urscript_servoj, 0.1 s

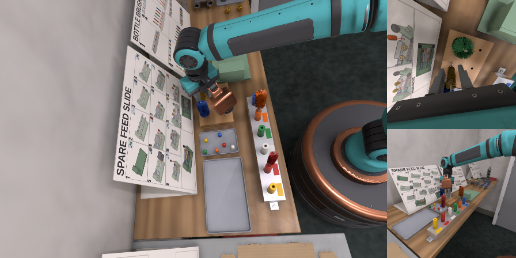R joints 27 8 98 0 73 -132, 659 -304 80, 0 0 -100, -97 -26 0, 31. Camera 709 144 731, 3 -46 -89, -94 29 -18
servoj([0.4702, 0.1447, 1.7183, -0.0015, 1.2771, -2.3036])
rq_move(183)

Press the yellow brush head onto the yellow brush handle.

servoj([0.4698, 0.1456, 1.7199, -0.0015, 1.2738, -2.3032])
